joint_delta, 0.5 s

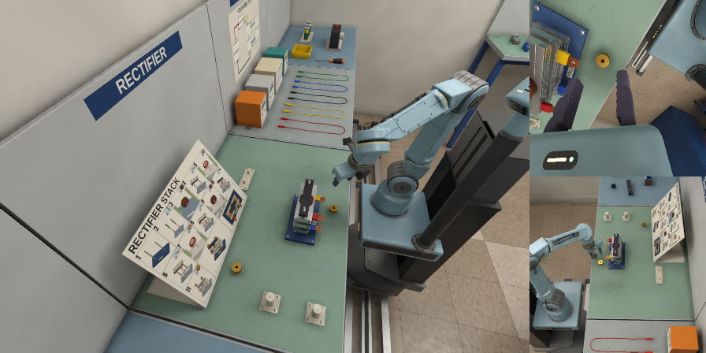R joints 5 -8 48 113 -34 87 -110, 303 205 1027, 15 -19 -97, -77 -63 0, 46. Torso joints 359. Base. Camera 412 861 1684, 19 -66 -73, -97 -24 -3

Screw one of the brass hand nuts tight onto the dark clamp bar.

R440507499621475217385500 B500500500
